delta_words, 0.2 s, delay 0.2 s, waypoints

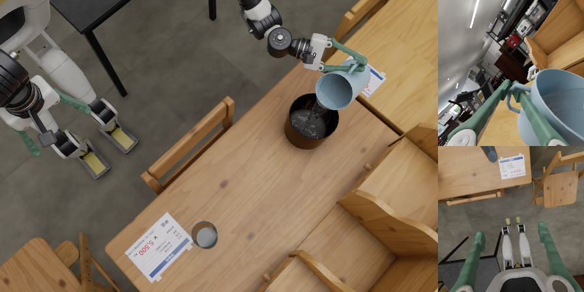R -357 779 277, 0 100 0, -71 0 -70, 124. L 413 985 548, 95 -3 -31, -14 84 -53, 3. Camera 1278, -1 96 29, 100 1 0

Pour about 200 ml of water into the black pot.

R left 1 tipaway 0 L left 3 up 4 near 1 tipaway 1 tipright 1 close 3
